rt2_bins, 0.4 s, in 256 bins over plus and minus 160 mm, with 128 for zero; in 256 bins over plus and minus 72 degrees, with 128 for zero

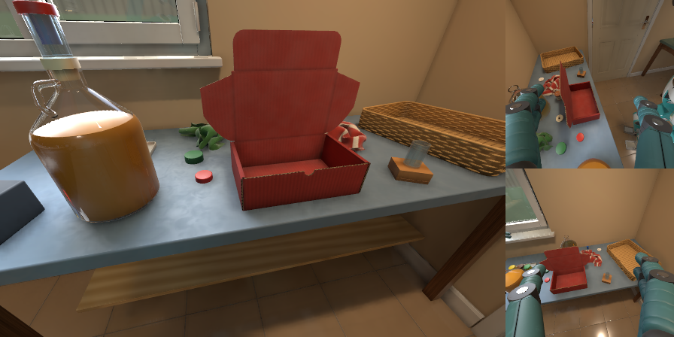R 393 -253 572, 87 26 -42, 28 -96 -2, 126, tips 0 -75 146, 12 74 147, -12 74 147. L 509 240 456, 18 -85 -49, -98 -17 -6, 126, tips 0 75 145, 12 -74 147, -12 -74 147. Base. Head 12 32. Camera 196 20 286, 83 17 -53, 21 -98 0

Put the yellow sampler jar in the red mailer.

0 128 128 128 128 128 128 0 128 128 128 128 128 128 128 128 128 128 128 128 128 128 128 0 128 128 128 128 128 128 128 128 128 136 144 123 128 128
